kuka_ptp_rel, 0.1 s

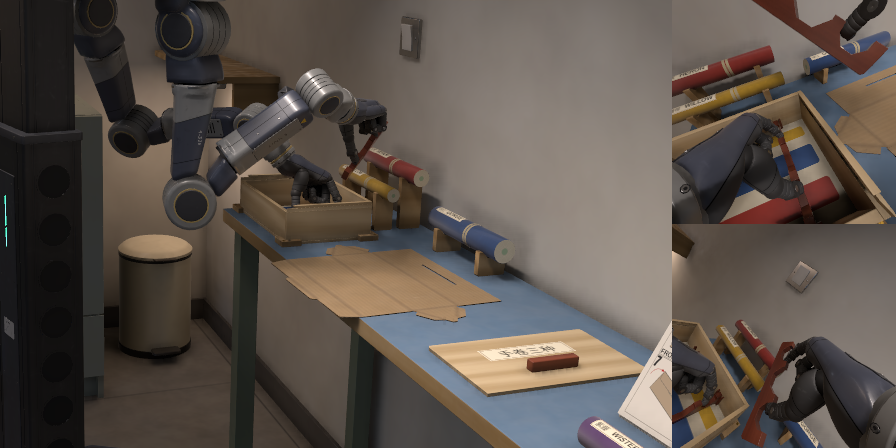R joints 63 4 -37 124 45 -73 -36, 467 -232 202, 47 17 -87, 82 29 50, 45, tips 15 6 124, 15 88 125, 6 45 63, -10 43 56, -22 42 51. L joints 10 29 -70 87 13 -56 58, 435 -136 35, -10 -39 -91, -96 27 0, 50, tips 15 -2 124, 15 -90 125, 6 -45 63, -10 -43 56, -22 -42 50. Torso joints 610. Base. Camera -857 -1764 580, 61 75 -26, 78 -62 5

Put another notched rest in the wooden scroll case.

R: GRIP(29.9)
L: GRIP(54.6)
L: SET_middle({middle_x 0.0, middle_y -0.5, middle_z 1.4})
L: SET_ring({ring_x 0.1, ring_y 1.2, ring_z 1.1})
